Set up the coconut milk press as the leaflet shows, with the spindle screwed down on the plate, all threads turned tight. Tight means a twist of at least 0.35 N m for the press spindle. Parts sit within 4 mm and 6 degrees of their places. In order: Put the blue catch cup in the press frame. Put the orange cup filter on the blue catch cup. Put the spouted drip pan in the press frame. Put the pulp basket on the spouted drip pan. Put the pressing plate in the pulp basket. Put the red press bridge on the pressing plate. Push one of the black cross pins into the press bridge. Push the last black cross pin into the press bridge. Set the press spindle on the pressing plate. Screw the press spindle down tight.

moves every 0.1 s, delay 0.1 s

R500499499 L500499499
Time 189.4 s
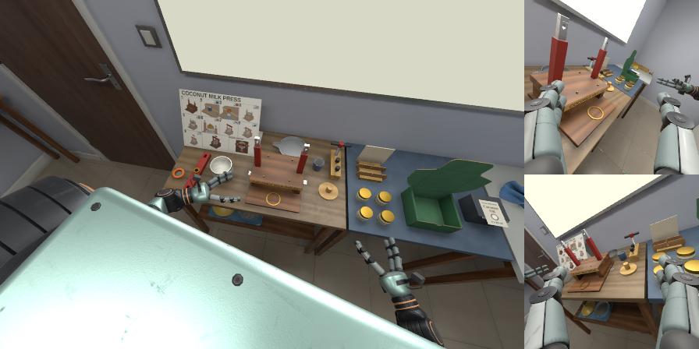C558 R595673291481507598591538515126t500425646i512574647m488574647e576621178 L473673344595507530530465411126t500575645i512426647m488426647e406620265

R500499500
R499497502501499500500
R497492507501497500500
R495487512502494500500
R493481516502492500500
R492478519502490500500
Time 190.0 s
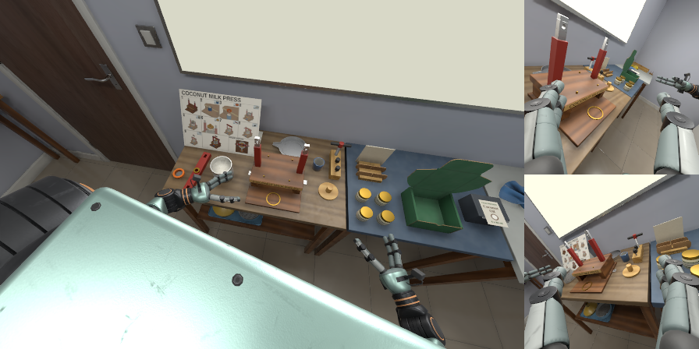C558 R593670294477505597591537519126t500425646i512574647m488574647e576622180 L473673344595507530530465411126t500575645i512426647m488426647e406620265

R490474521502488500500
R488472523502486499500
R487470524500485498500
R488469523498484497500
R489469522496485495500
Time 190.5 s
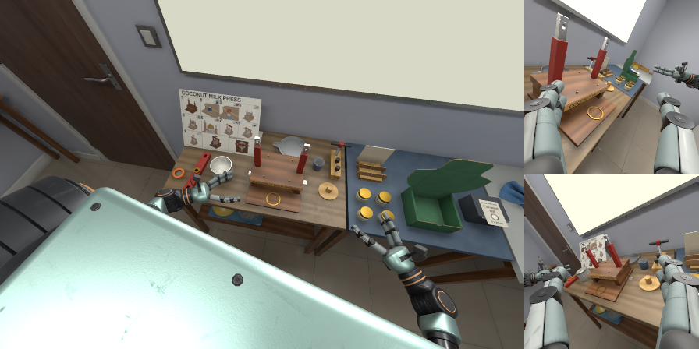C558 R587657305457503590585535539126t500425646i512574647m488574647e581624186 L473673344595507530530465411126t500575645i512426647m488426647e406620265

R491471521494486494500
R494472521492487492500
R499474520490490490500
R504475518488493488500
R510475517487497487500
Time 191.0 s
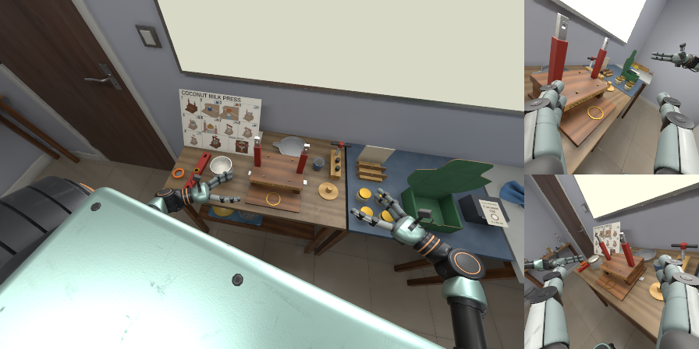C558 R583642317438523575578531555126t500425646i512574647m488574647e592624200 L473673344595507530530465411126t500575645i512426647m488426647e406620265

R516474517486502486500
R523473517487507485500
R528471516488511486500
R532468515490515486500
R534466513492518487500
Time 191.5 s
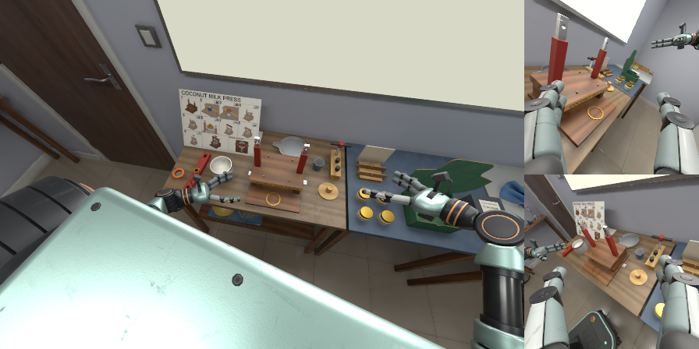C558 R593631325451551571587523544126t500425646i512574647m488574647e600622210 L473673344595507530530465411126t500575645i512426647m488426647e406620265

R536462511495520488500
R537459509497521490500
R534460506499521492500
R532460503501521493500
R528462501503519494500
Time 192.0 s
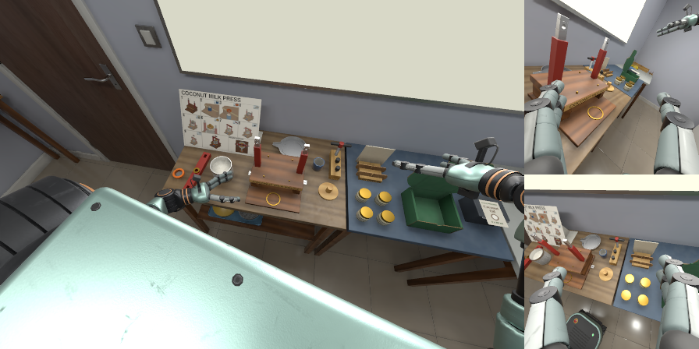C558 R612612331488564576599507509126t500425646i512574647m488574647e607617220 L473673344595507529530465411126t500575645i512426647m488426647e406620265

R525465499504518495500
R519470498504515497500
R515475497504512498500
R511482497504508498500
R506489497502505499500
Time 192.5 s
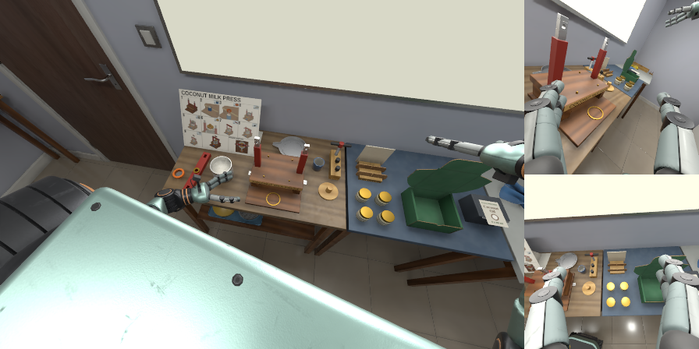C558 R624595332515559579598501481126t500425646i512574647m488574647e611613226 L473673344595507529530465411126t500575645i512426647m488426647e406620265

R502495498
hold
hold
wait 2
R499499498
R499498497
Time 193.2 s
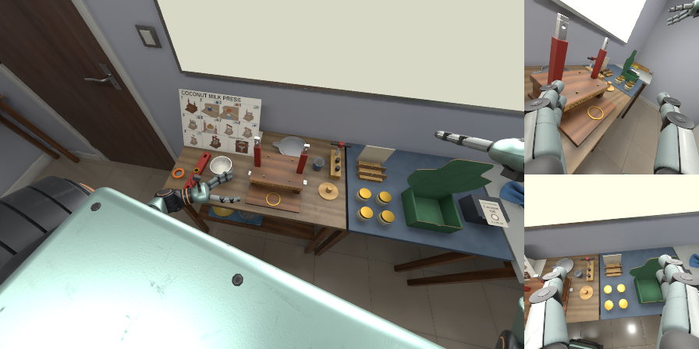C558 R626593331519558579597500476126t500425646i512574647m488574647e612612226 L473673344595507529530465411126t500575645i512426647m488426647e406620265

hold
hold
hold
hold
L501499499500501500500
L505498497500502500500
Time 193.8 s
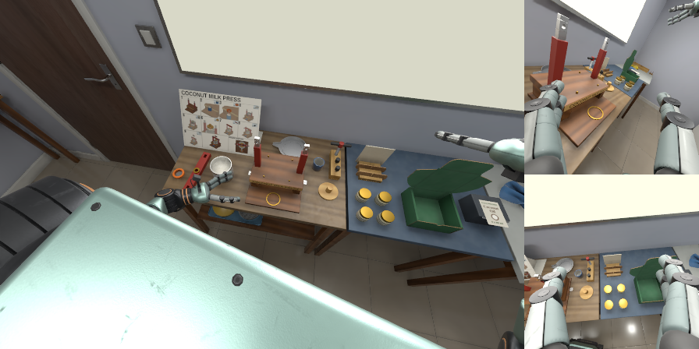C558 R626593331519558579597500476126t500425646i512574647m488574647e612612226 L473673344595507529530465411126t500575645i512426647m488426647e406620265

L509498496499503501500
L513497494498505501500
L515496492498506502500
L518495491498508502500
L520496490498509503500
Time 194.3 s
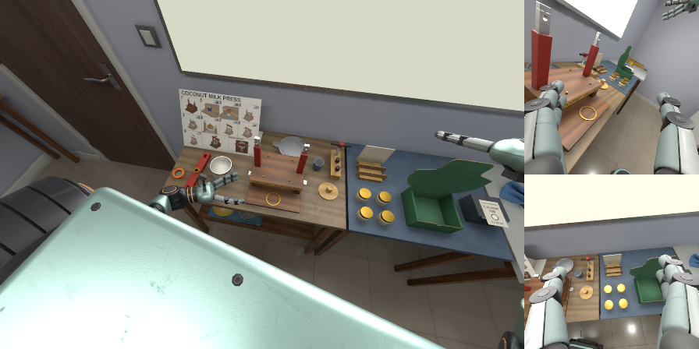C558 R626593331519558579597500476126t500425646i512574647m488574647e612612226 L480672341597510520522463410126t500575645i512426647m488426647e408621265

L523495489497509504500
L524495489497509506500
L524495490498510507500
L524495490498510508500
L523495491498509510500
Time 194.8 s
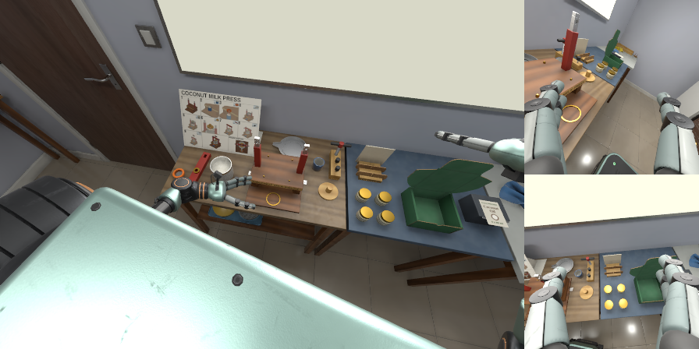C558 R626592331519558579597500476126t500425646i512574647m488574647e612612226 L491671336598519505512461409126t500575645i512426647m488426647e411623266

L522495494498507511500
L520495497499505513500
L518495500500504514500
L516494504501502515500
L513493508501499515500
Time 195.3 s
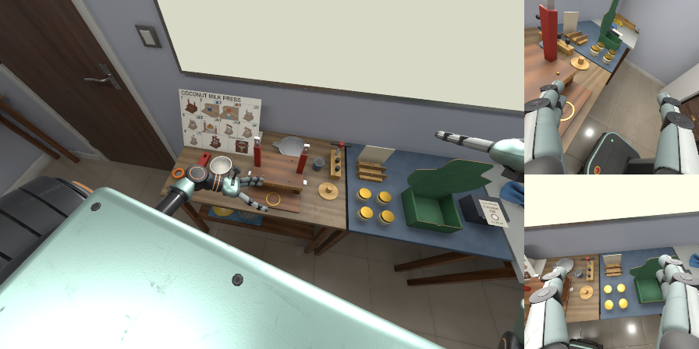C558 R626592331519558579597500476126t500425646i512574647m488574647e612612226 L502669334591540494511461408126t500575645i512426647m488426647e417626267

L511490513503496515500
L508488517504493515500
R499499499 L505486520505490515500
L502482523505488513500
L500479526506486511500
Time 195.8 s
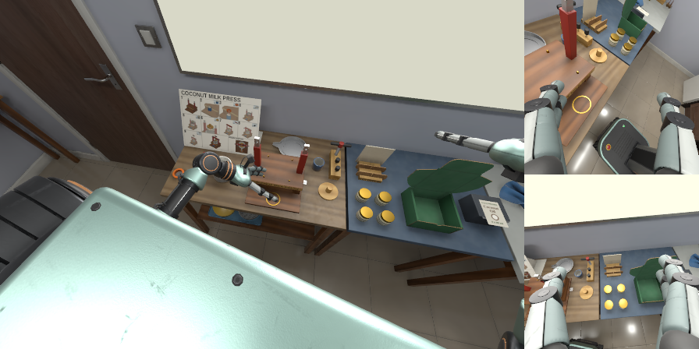C558 R626593331519558579597500476126t500425646i512574647m488574647e612612226 L506663344576564509533473410126t500575645i512426647m488426647e424629269

L498475528507483510500
L495473527507482509500
L493470527508481507500
L491467527508481505500
L489466525508480503500
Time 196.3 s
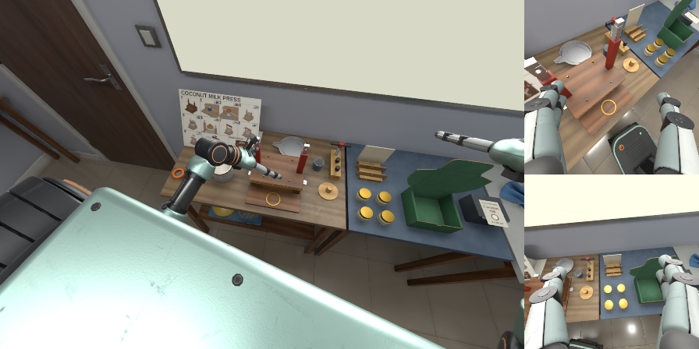C558 R626593331519558579597500476126t500425646i512574647m488574647e612612226 L503649360559571539563491423126t500575645i512426647m488426647e431631271

L488467521508481501500
L487466520508482500500
L486467517508483499500
L487470513507485498500
L488473510507486498500
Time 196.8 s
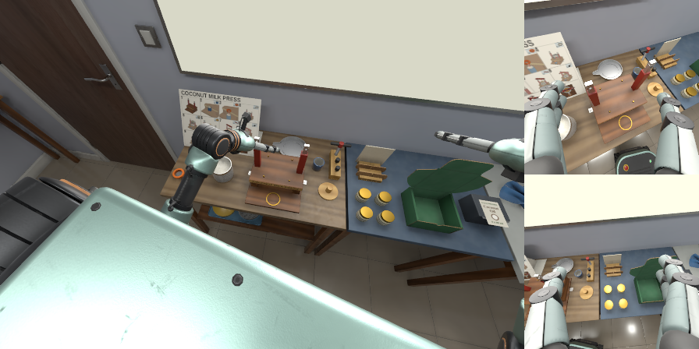C558 R626593331519558579597500476126t500425646i512574647m488574647e612612226 L497632370543564564584499445126t500575645i512426647m488426647e435632272

L489477508506488498500
L490481506504491498500
L492484505503493499500
L494489503503495499500
L496494501
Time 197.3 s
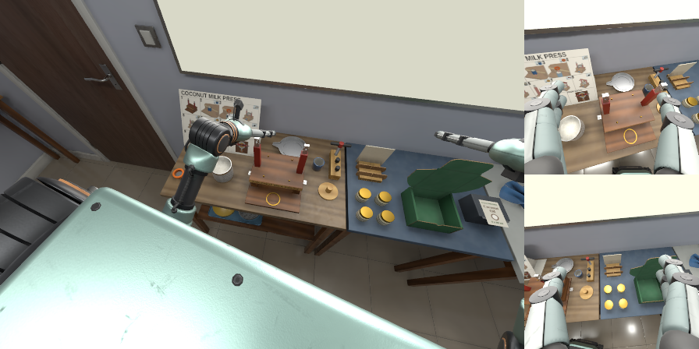C558 R626593331519558579597500476126t500425646i512574647m488574647e612612226 L493623374534558574591500458126t500575645i512426647m488426647e438632273

hold
hold
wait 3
L499499498
hold
hold
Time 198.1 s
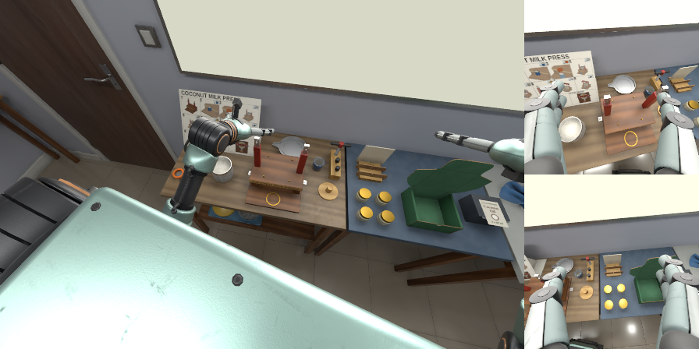C558 R626593331519558579597500476126t500425646i512574647m488574647e612612226 L492623374533557575591500459126t500575645i512426647m488426647e438632273

hold
L498505499499498500500t500493500i500507500m500507500
L496513499498497500500t500488500i500512500m500512500
L493524498497495500500t500489500i500511500m500511500
L491531499497493500500t500491500i500511500m500511500
L493529499498493500500t500493500i500511500m500511500
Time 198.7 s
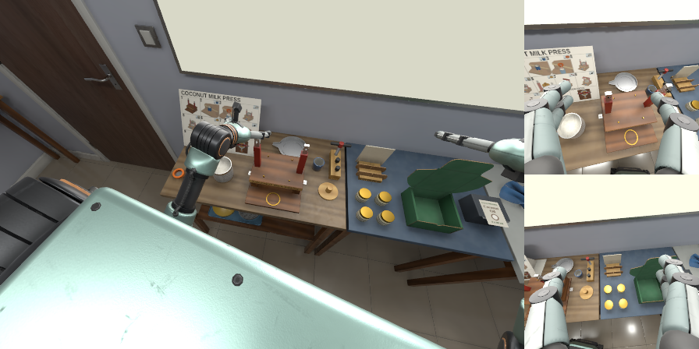C558 R626593331519558579597500476126t500425646i512574647m488574647e612612226 L490630374529560575593499464108t500563646i512438647m488438647e439632268

L495519499499495500500t500494500i500511500m500511500
L497509499t500494500i500504500m500504500
Lt500494500i500504500m500504500
Lt500501500
Lt500491501i500512500m500512500
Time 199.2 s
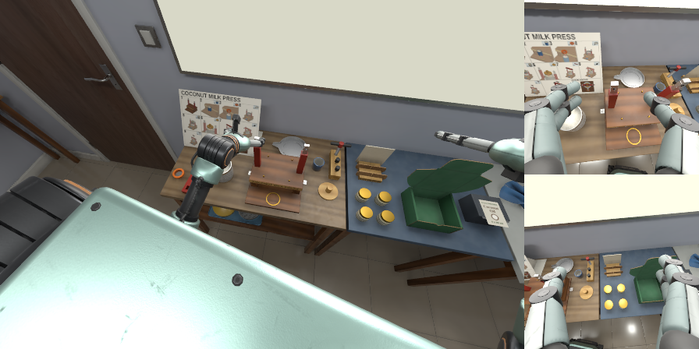C558 R626593331519558579597500476126t500425646i512574647m488574647e612612226 L488637374525561575595498470088t500554646i512449647m488449647e440633265

L499499499t500497500i500501500m500501500
Lt500493500i500504500m500504500
Lt500501499i500495500m500495500 B502498499
B508492496
B516483492
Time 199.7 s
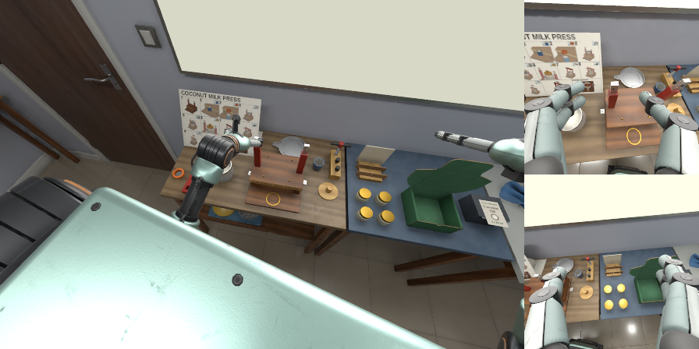C558 R626592331519558579597500476126t500425646i512574647m488574647e612612226 L488637374525561575595498470078t500549646i512454647m488454647e440633265

B525474487
B533465483
B540458480
B544454478
B547450476
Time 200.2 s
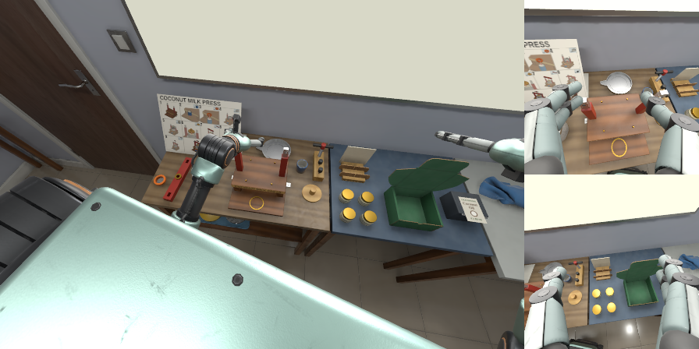C558 R626592331519558579597500476126t500425646i512574647m488574647e616612226 L489637374525561575595498470084t500551646i512450647m488450647e445633267

B546451476
B545451477
B543454478
B538460480
B533466482
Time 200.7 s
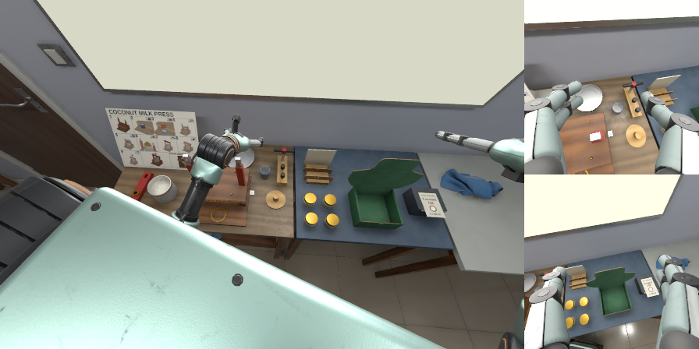C559 R626593331519558579597500476126t500425646i512574647m488574647e614612225 L488637374525561575595499470084t500551646i512450647m488450647e442633266

B525474487
B517482492
B508491496
hold
hold
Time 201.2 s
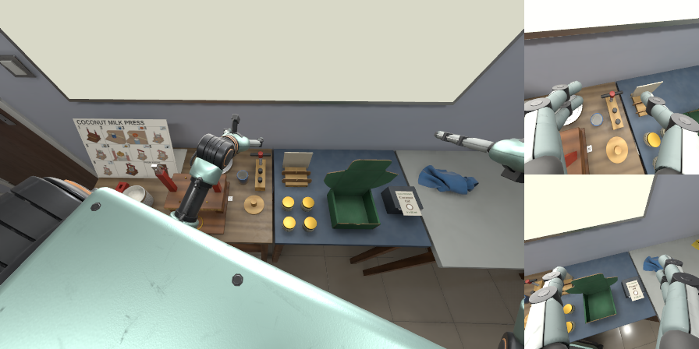C559 R625593330519558579597501476126t500425646i512574647m488574647e610612225 L487637373524561575595499470084t500551646i512450647m488450647e437632264

hold
hold
hold
hold
hold
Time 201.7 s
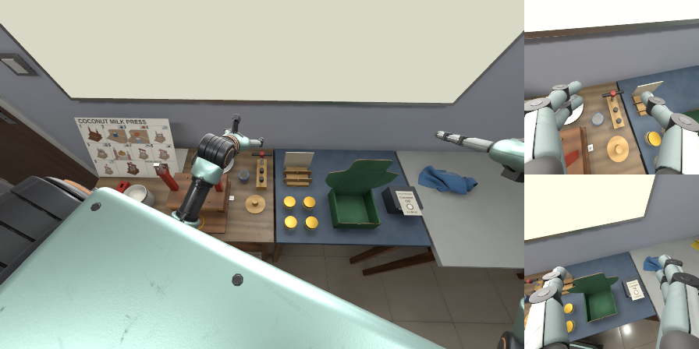C558 R626593331519558579597500476126t500425646i512574647m488574647e612612226 L488637374525561575595498470084t500551646i512450647m488450647e440633265

hold
hold
hold
R499500499 L499501500
R500506500e499507502 L500506500e501506501
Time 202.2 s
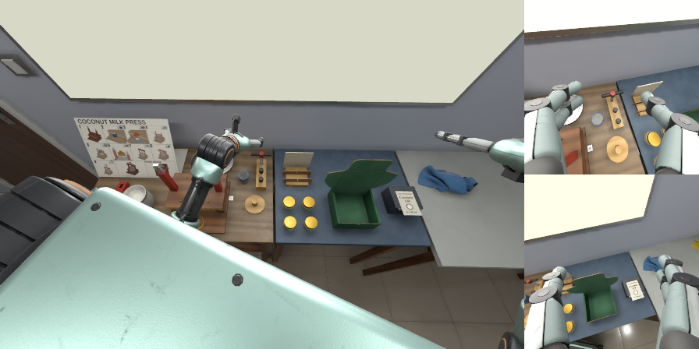C558 R626592331519558579597500476126t500425646i512574647m488574647e612612226 L488637374525561575595498470084t500551646i512450647m488450647e440633265

R500514500e499515502 L500513500e501515501
R499521499e499522501 L499521499e501521500
R499525499e498524498 L499525499e500522499
R499525498e498524498 L499525499e500522498
R499523498e499523499 L499523499e501522500
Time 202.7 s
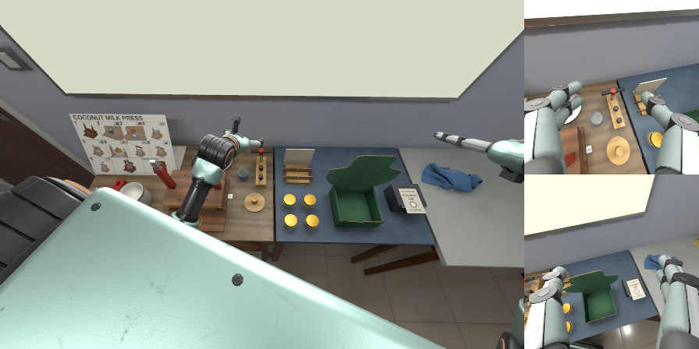C558 R626594331519558579597500476126t500425646i512574647m488574647e611614225 L488639374525561575595498470084t500551646i512450647m488450647e440634264

R499521499e499523501 L499523499e501523500
R499520499e499522502 L499521499e501522501
R499520499e500522502 L499520499e501522501
R499519499e500521502 L499519499e501522501
R499515499e501520504 L499516499e501522503
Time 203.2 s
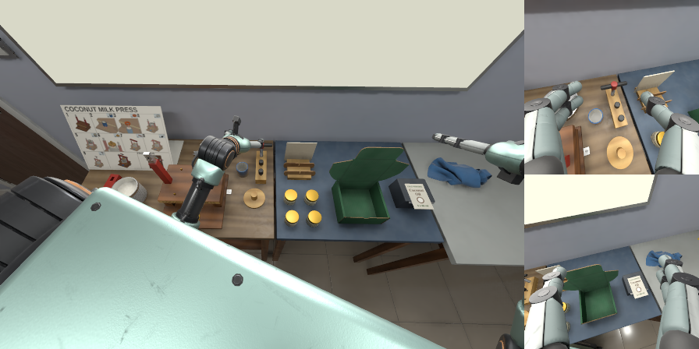C558 R626594331519558579597500476126t500425646i512574647m488574647e611614225 L488639374525561575595498470084t500551646i512450647m488450647e440634264

R499507499e502513505 L499508499e501516504
hold
hold
hold
R499500499
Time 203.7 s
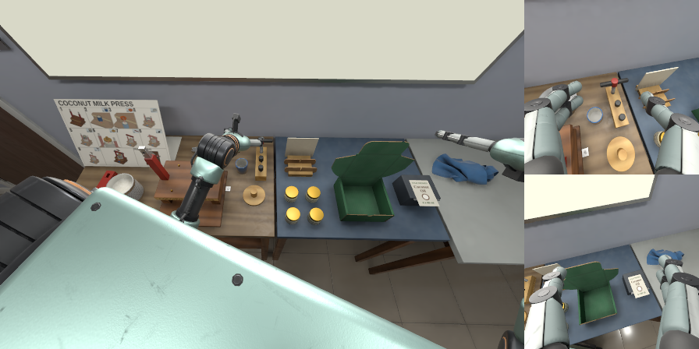C559 R626592331519558579597500476126t500425646i512574647m488574647e612612226 L488637374525561575595498470084t500551646i512450647m488450647e440633265

hold
L498504500500499500500
L497511500499497500500
L494523499498494500500
L491536499497491500500
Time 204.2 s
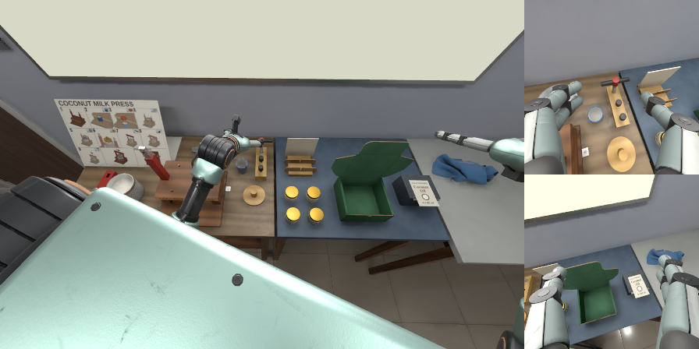C558 R626592331519558579597500476126t500425646i512574647m488574647e612612226 L488640374523562575596498473084t500551646i512450647m488450647e441633263

L489545499497489500500
L487552499497487500500
L487553498498487501500
L487553497498487502500
L489549498498488502500
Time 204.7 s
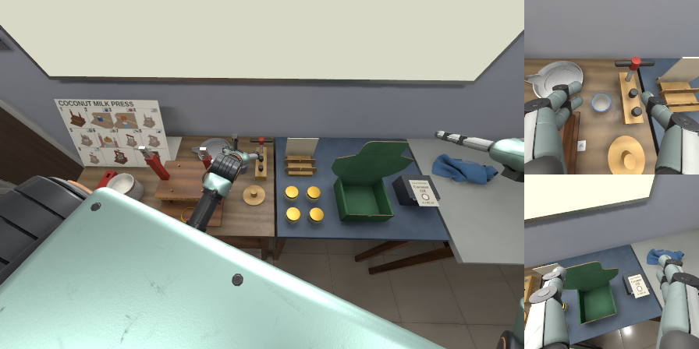C558 R626592331519558579597500476126t500425646i512574647m488574647e612612226 L482665374506566575600498493084t500551646i512450647m488450647e446633257

L493540502498492501500
L496529505499496501500
L497520506500498501500
L498510504
L499503501
